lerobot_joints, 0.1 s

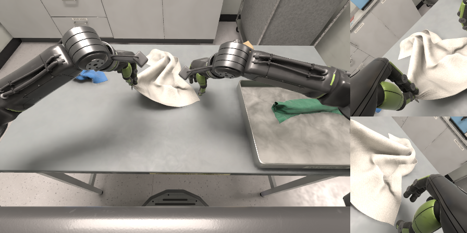R joints 73 38 -81 113 45 -72 59, 496 -77 880, 2 1 -100, 95 31 2, 45, tips 15 17 124, 24 77 126, 6 77 125, -10 41 66, -22 40 59. L joints 60 43 -57 120 45 -88 52, 482 140 919, 0 -1 -100, -98 18 -1, 0, tips 12 -42 124, 24 -45 124, 6 -50 125, -10 -43 56, -22 -42 51. Torso joints 373. Base. Head 0 58. Camera 92 0 1327, 53 0 -85, 0 -100 0
{"right_j1.pos": 73.1, "right_j2.pos": 38.0, "right_j3.pos": -80.7, "right_j4.pos": 112.6, "right_j5.pos": 45.0, "right_j6.pos": -72.4, "right_j7.pos": 58.8, "right_grip.pos": 47, "right_thumb_x.pos": 15.2, "right_thumb_y.pos": 16.9, "right_thumb_z.pos": 124.3, "right_index_x.pos": 24.2, "right_index_y.pos": 77.0, "right_index_z.pos": 125.9, "right_middle_x.pos": 6.1, "right_middle_y.pos": 76.8, "right_middle_z.pos": 125.0, "right_ring_x.pos": -9.6, "right_ring_y.pos": 40.6, "right_ring_z.pos": 65.6, "right_little_x.pos": -21.6, "right_little_y.pos": 39.7, "right_little_z.pos": 59.0, "left_j1.pos": 59.8, "left_j2.pos": 43.0, "left_j3.pos": -56.7, "left_j4.pos": 119.7, "left_j5.pos": 45.4, "left_j6.pos": -87.9, "left_j7.pos": 52.4, "left_grip.pos": 0, "left_thumb_x.pos": 11.9, "left_thumb_y.pos": -42.0, "left_thumb_z.pos": 123.9, "left_index_x.pos": 24.4, "left_index_y.pos": -45.2, "left_index_z.pos": 124.0, "left_middle_x.pos": 5.5, "left_middle_y.pos": -49.9, "left_middle_z.pos": 124.7, "left_ring_x.pos": -10.2, "left_ring_y.pos": -43.0, "left_ring_z.pos": 55.6, "left_little_x.pos": -22.0, "left_little_y.pos": -41.9, "left_little_z.pos": 50.7, "t1.pos": 373.3, "forward.pos": 0.0, "left.pos": 0.0, "turn_left.pos": 0.0, "pan.pos": 0.0, "tilt.pos": 58.0}

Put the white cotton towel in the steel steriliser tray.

{"right_j1.pos": 71.9, "right_j2.pos": 36.9, "right_j3.pos": -81.4, "right_j4.pos": 110.5, "right_j5.pos": 44.0, "right_j6.pos": -69.5, "right_j7.pos": 56.5, "right_grip.pos": 47, "right_thumb_x.pos": 15.3, "right_thumb_y.pos": 16.8, "right_thumb_z.pos": 124.9, "right_index_x.pos": 24.2, "right_index_y.pos": 77.2, "right_index_z.pos": 125.9, "right_middle_x.pos": 6.1, "right_middle_y.pos": 77.3, "right_middle_z.pos": 124.9, "right_ring_x.pos": -9.6, "right_ring_y.pos": 40.2, "right_ring_z.pos": 65.0, "right_little_x.pos": -20.7, "right_little_y.pos": 39.0, "right_little_z.pos": 59.5, "left_j1.pos": 59.8, "left_j2.pos": 43.0, "left_j3.pos": -56.7, "left_j4.pos": 119.7, "left_j5.pos": 45.4, "left_j6.pos": -87.9, "left_j7.pos": 52.4, "left_grip.pos": 0, "left_thumb_x.pos": 18.2, "left_thumb_y.pos": -70.0, "left_thumb_z.pos": 109.8, "left_index_x.pos": 19.6, "left_index_y.pos": -36.3, "left_index_z.pos": 119.5, "left_middle_x.pos": 4.9, "left_middle_y.pos": -37.4, "left_middle_z.pos": 117.3, "left_ring_x.pos": -10.7, "left_ring_y.pos": -42.6, "left_ring_z.pos": 55.9, "left_little_x.pos": -21.6, "left_little_y.pos": -41.8, "left_little_z.pos": 50.8, "t1.pos": 373.3, "forward.pos": 0.0, "left.pos": -0.1, "turn_left.pos": 0.0, "pan.pos": 0.0, "tilt.pos": 58.0}
